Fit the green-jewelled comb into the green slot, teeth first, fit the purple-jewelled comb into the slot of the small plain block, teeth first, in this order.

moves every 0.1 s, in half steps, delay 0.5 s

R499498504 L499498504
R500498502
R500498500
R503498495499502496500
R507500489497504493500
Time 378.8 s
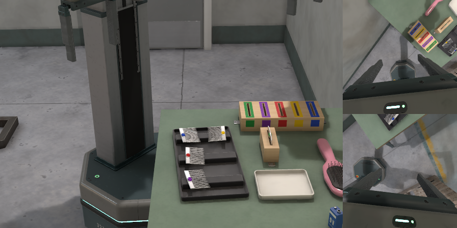C529 R443636584500600500432500426128e367550617 L584624620500600500432500426128e589571704

R510500484498506489500e489530493
R513502476497506487500e486540491
R517504469498506483500e482550490
R522504464497508479500e484556488
R528506459497510477500e485562486
R533506454497510475500e487570483
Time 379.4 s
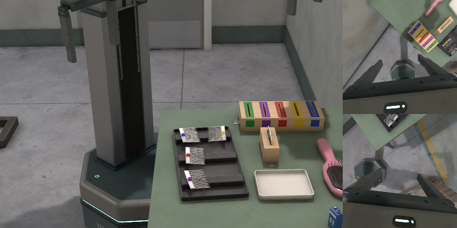C529 R444637582502600500432501427128e366550617 L584624620500600500432500426128e589571704

R536508447495510474500e491584477
R543510444496510472500e493590476
R550510439496510470500e500594473
R557512439497508469500e509600469
R563514436496506470500e518602465
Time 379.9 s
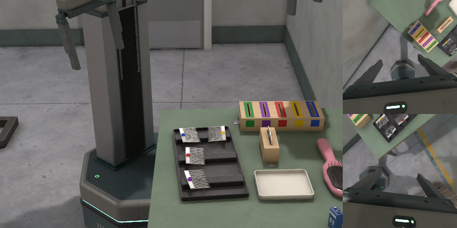C529 R448638575516599498428510431128e363559616 L584624620500600500432500426128e589571704

R571516438498506471500e529602461
R579518438498504473500e543600456
R589520442500502473500e554600452
R598520444499498475500e567594449
R607518450498494479500e582584446
